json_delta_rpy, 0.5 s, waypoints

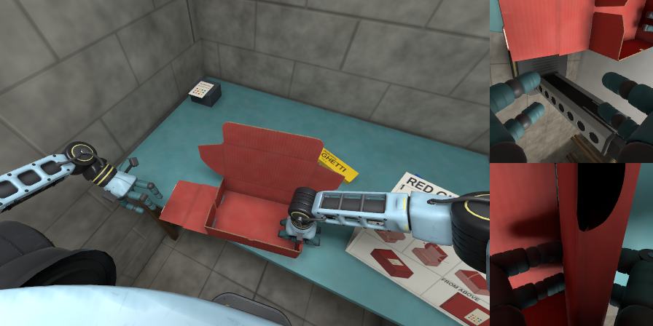R 384 -77 809, 0 -14 -99, 3 -99 14, 4, tips 19 -12 106, 19 8 107, -19 8 107, -19 -12 106. L 306 369 922, -1 -67 -75, 7 -75 66, 57, tips 19 36 119, 19 -37 119, -19 -37 119, -19 37 119. Base. Head 17 54. Camera 122 24 1512, 57 18 -81, 30 -95 0

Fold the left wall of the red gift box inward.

{"right": {"position": {"x": -0.2, "y": 0.5, "z": -3.2}, "rotation": {"roll": -0.1, "pitch": 0.1, "yaw": 0.1}, "grip": 0.00, "thumb": {"thumb_x": 0.0, "thumb_y": 6.0, "thumb_z": -4.1}, "index": {"index_x": 0.0, "index_y": -11.6, "index_z": -11.0}, "middle": {"middle_x": 0.0, "middle_y": -13.0, "middle_z": -12.4}, "ring": {"ring_x": 0.0, "ring_y": 13.1, "ring_z": -9.9}}, "left": {"position": {"x": -5.8, "y": 7.3, "z": -2.4}, "rotation": {"roll": 2.0, "pitch": 2.7, "yaw": -0.6}, "grip": 0.50, "index": {"index_x": 0.0, "index_y": 0.1, "index_z": 0.0}, "middle": {"middle_x": 0.0, "middle_y": 0.1, "middle_z": 0.4}, "ring": {"ring_x": 0.0, "ring_y": 0.5, "ring_z": 0.6}}}
